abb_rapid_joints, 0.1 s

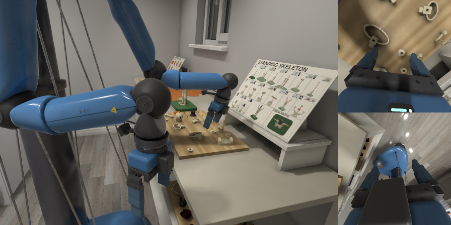R joints 5 -20 125 0 -105 18, 306 -235 138, -1 0 -100, -38 -92 0, 94. L joints 8 18 72 -13 -102 -44, 489 323 86, -23 18 -96, 56 83 3, 87. Torso joints 765. Base. Camera 381 -577 466, -11 93 -35, 99 12 2
T_ROB_R: MoveAbsJ [4.7,-19.8,124.7,-0.2,-105.2,17.8], vmax, fine, tool0;
T_ROB_R: g_MoveTo 94.0;
T_ROB_L: MoveAbsJ [8.2,17.9,72.4,-12.7,-101.6,-43.6], vmax, fine, tool0;
T_ROB_L: g_MoveTo 86.6;
Set_torso [765.5];
Set_base [0.0,0.0,0.0];

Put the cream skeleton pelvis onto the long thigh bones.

T_ROB_R: MoveAbsJ [4.8,-19.9,124.7,-0.1,-105.2,17.8], vmax, fine, tool0;
T_ROB_L: MoveAbsJ [1.8,20.1,69.2,-16.9,-100.4,-51.9], vmax, fine, tool0;
Set_base [-0.1,0.2,0.0];
